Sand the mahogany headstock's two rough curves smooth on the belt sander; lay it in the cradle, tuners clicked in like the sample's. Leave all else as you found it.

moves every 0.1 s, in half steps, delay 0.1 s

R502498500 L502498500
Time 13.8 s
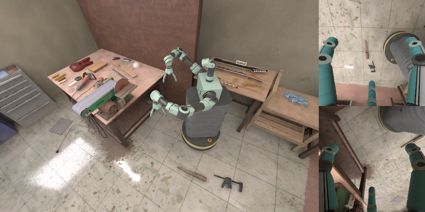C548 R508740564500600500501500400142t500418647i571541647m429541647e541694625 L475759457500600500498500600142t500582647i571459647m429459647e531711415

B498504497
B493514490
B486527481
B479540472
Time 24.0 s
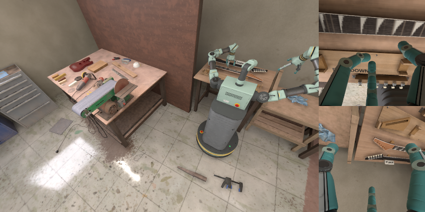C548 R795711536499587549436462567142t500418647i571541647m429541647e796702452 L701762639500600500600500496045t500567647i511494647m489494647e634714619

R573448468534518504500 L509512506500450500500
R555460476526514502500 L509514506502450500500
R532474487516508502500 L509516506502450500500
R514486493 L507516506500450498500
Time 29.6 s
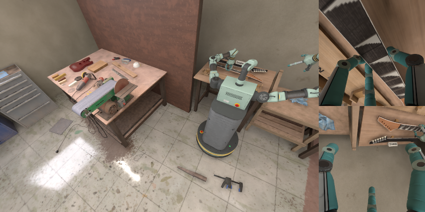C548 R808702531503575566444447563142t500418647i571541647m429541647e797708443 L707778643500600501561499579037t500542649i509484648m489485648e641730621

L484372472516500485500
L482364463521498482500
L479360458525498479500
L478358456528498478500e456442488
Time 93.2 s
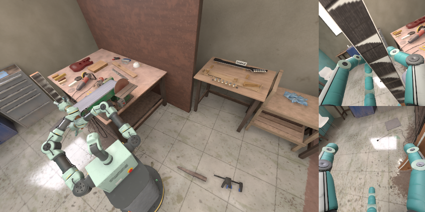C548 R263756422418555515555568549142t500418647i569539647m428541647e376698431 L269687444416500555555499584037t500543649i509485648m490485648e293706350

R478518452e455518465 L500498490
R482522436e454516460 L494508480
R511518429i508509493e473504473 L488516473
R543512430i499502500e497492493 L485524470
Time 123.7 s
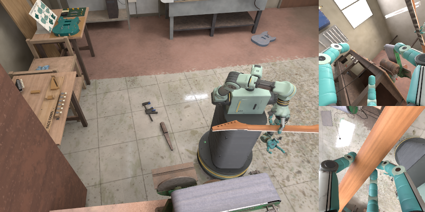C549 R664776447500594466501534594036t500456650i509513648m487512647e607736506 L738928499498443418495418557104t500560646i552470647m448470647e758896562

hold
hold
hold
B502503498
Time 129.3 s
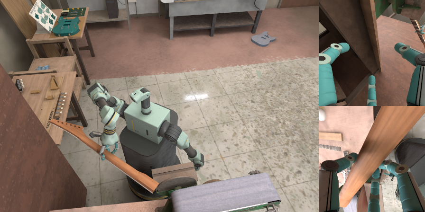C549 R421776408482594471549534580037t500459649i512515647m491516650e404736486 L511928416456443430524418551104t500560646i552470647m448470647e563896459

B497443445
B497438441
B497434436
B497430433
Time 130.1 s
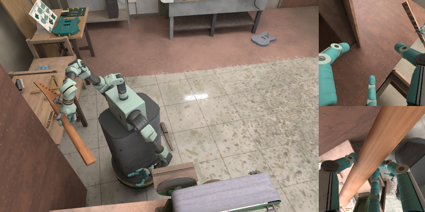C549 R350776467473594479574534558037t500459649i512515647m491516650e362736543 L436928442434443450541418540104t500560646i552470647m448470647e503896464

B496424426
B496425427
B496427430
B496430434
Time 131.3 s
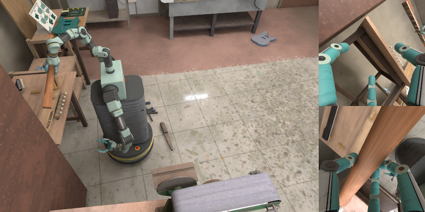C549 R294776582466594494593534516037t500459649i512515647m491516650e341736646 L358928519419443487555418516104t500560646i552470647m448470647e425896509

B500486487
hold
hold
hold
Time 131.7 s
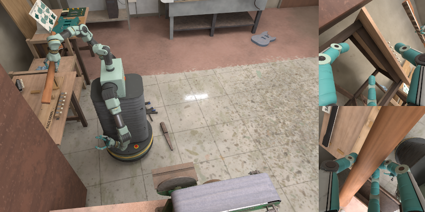C549 R293776591466594495593534513037t500459649i512515647m491516650e342736655 L355928526418443490555418514104t500560646i552470647m448470647e419896514

hold
hold
hold
hold
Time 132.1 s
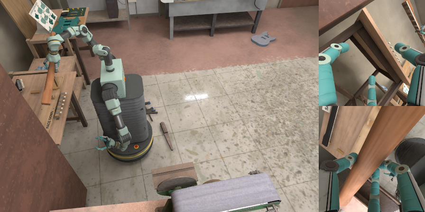C549 R293776589466594495593534513037t500459649i512515647m491516650e342736654 L355928525418443490555418514104t500560646i552470647m448470647e420896514

hold
hold
hold
hold
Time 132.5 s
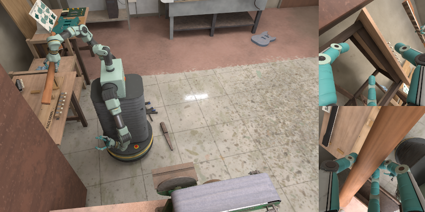C549 R293776589466594495593534513037t500459649i512515647m491516650e342736655 L355928525418443490555418514104t500560646i552470647m448470647e419896514

hold
B504502499
B514507497
B529514494
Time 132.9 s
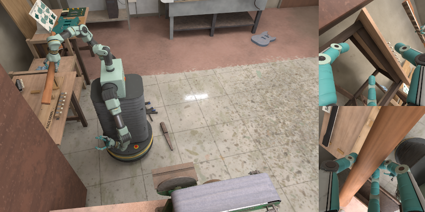C549 R293776590466594495593534513037t500459649i512515647m491516650e342736654 L354928525418443490555418514104t500560646i552470647m448470647e419896513

B542520491
B550523489
B552524488
B547522489
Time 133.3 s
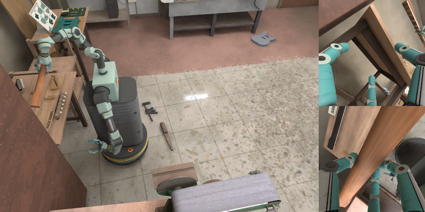C549 R275776581466594496593534510037t500459649i512515647m491516650e328737647 L336929515418444492555418512104t500560646i552470647m448470647e403896504

B536518492
B521510495
hold
hold
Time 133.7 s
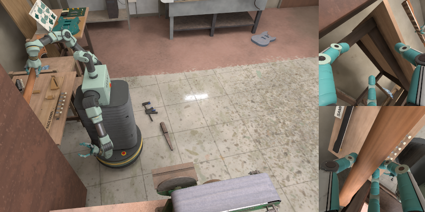C549 R262777575466594497594534508037t500458649i512515647m491516650e316736640 L321929508418444494556418511104t500560646i552470647m448470647e386896494

hold
hold
hold
hold
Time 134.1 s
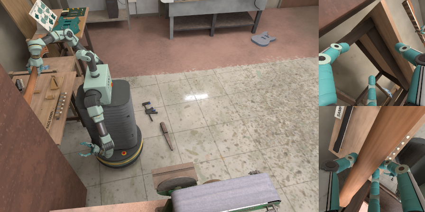C549 R264776577466594497594534508037t500458649i512515647m491516650e316736640 L322928509418443494556418511104t500560646i552470647m448470647e386896495

hold
hold
hold
hold
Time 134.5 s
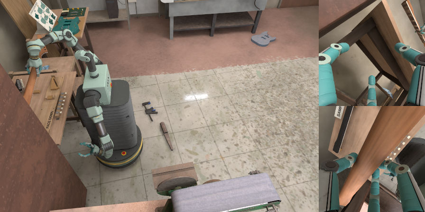C549 R263776577466594497594534508037t500458649i512515647m491516650e315736639 L322928509418443494556418511104t500560646i552470647m448470647e386896495

hold
R498514501498500497500
R495534503496500493500
R491566504494500487500
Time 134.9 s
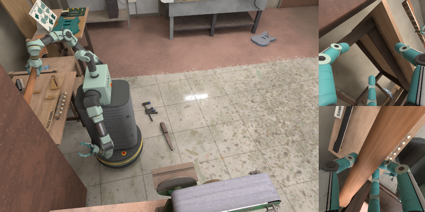C549 R263777576467594497594533508037t500458649i512515647m491516650e315737639 L322928509418443494556418511104t500560646i552470647m448470647e386896495

R483588504491500482500
R481608503488500479500
R478620503487500477500
R478624503487500477500
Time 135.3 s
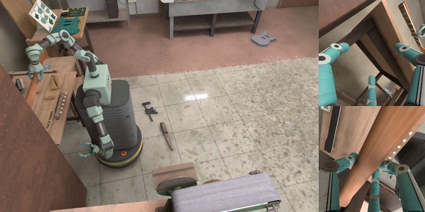C549 R260792576476597493597524507037t500458649i512515647m491516650e307741643 L322928509418443494556418511104t500560646i552470647m448470647e386896495

R479626502489500476500
R479626502489500476500
R479626502489500476500
R481624503489500481500
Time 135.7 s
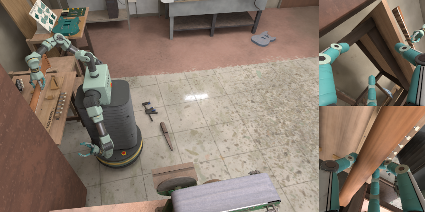C549 R256816576491599486599510506037t500458649i512515647m491516650e290754649 L322928509418443494556418511104t500560646i552470647m448470647e386896495

R483620504491500482500e438572512
R488616503491500487500
R492614503493500490500
R494608502496500493500
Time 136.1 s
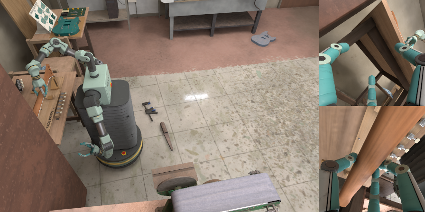C549 R254833576499598482600502506037t500458649i512515647m491516650e283763650 L322928509418443494556418511104t500560646i552470647m448470647e386896495

R497600502
R499580503
R502558503
R504530502
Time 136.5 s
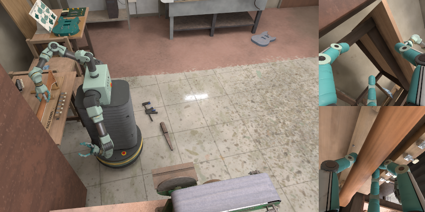C549 R253850576502598481600499506037t500458649i512515647m491516650e277772651 L322928509418443494556418511104t500560646i552470647m448470647e386896495

hold
hold
hold
R501496502
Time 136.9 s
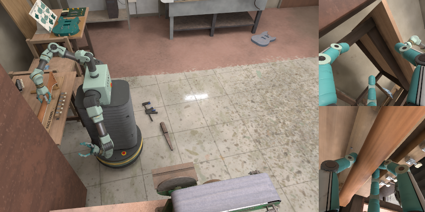C549 R253853576502598481600499506037t500458649i512515647m491516650e276774650 L322928509418443494556418511104t500560646i552470647m448470647e386896495

hold
R502504503
R502518503497500499500
R504532502
R502534503
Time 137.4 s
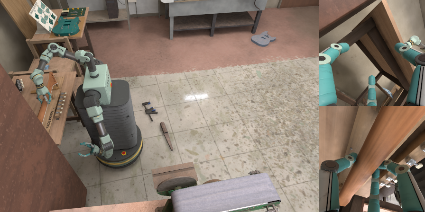C549 R253854576502598481600499506037t500458649i512515647m491516650e275775650 L322928509418443494556418511104t500560646i552470647m448470647e386896495

R502530503
R504526502
R504524502
R504524502
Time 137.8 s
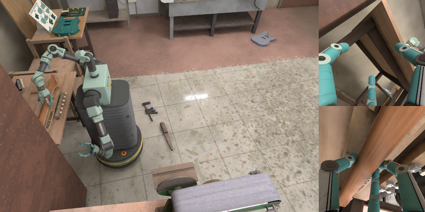C549 R253860576502598480600499506037t500458649i512515647m491516650e273779651 L322928509418443494556418511104t500560646i552470647m448470647e386896495

R502520503
hold
hold
hold
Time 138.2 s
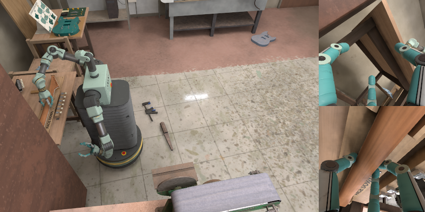C549 R253864576502598480600499506037t500458649i512515647m491516650e272781650 L322928509418443494556418511104t500560646i552470647m448470647e386896495

R503502501t500530491i493485494m504479494
R504502502t500510499i498495499m502495499
Rt500499500i501500500m499500500
R504500502t500498500i503501500m498501500
Rt500497499i504501500m496501500
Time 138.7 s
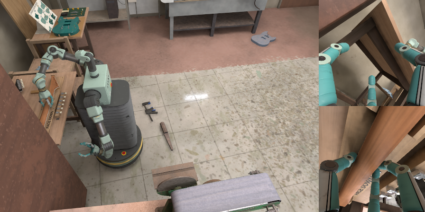C549 R254864576502598480600499506040t500455650i512516647m491517650e272781650 L322928509418443494556418511104t500560646i552470647m448470647e386896495

R503496501t500497499i505502500m495501500
R501474502t500493498i517505500m482505497
R502448503t500489498i523507500m471508497
R504426509501500502500t500484498i527509500m469510497
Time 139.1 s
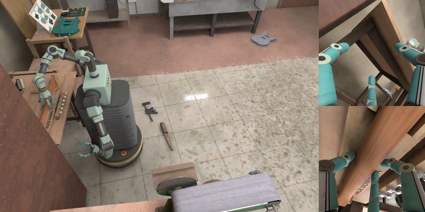C549 R254863576502598480600499506056t500449648i523519647m480519648e272781650 L322928509418443494556418511104t500560646i552470647m448470647e386896495

R513422520503500501500t500489499i519507500m478507499
R528440546508498502500t500497499
R544466574513498501500t500504500m496501500
R560490597517498501500t500506500e533456557
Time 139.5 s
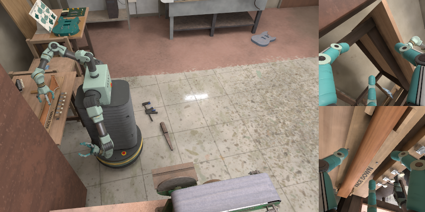C549 R256852580501598482600500506096t500438647i545527647m454527647e276774653 L322928509418443494556418511104t500560646i552470647m448470647e386896495

R570502612518498502500t500507500e538458564
R573506617520496501500i501500500e541460564
R574506614520496501500
R563504598517496501500
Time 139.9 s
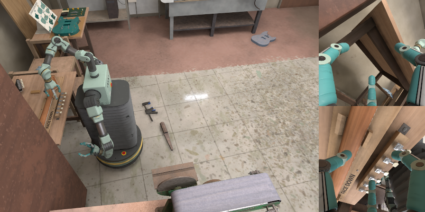C549 R266853597500600492600500508092t500446647i546527647m453527647e282767663 L322928509418443494556418511104t500560646i552470647m448470647e386896495

R548504576514498500500
R529502548
hold
hold
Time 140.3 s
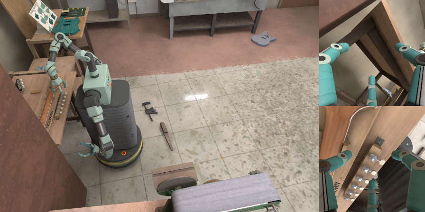C549 R273854609500600499600500509092t500446647i546527647m453527647e287763671 L322928509418443494556418511104t500560646i552470647m448470647e386896495

R504498502
hold
hold
R501504502t500507500i493496500m507496500
R501510502t500511500i490494500m510494500
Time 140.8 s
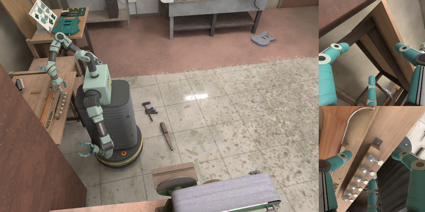C549 R274854610500600500600500509092t500446647i546527647m454527647e287763671 L322928509418443494556418511104t500560646i552470647m448470647e386896494

R501514502500498500500t500512500i490494500m510494500
R504516502t500512500i490494500m510494500
R504516502t500512500i489494500m510494500
R504516502t500512500i489494500m511493500
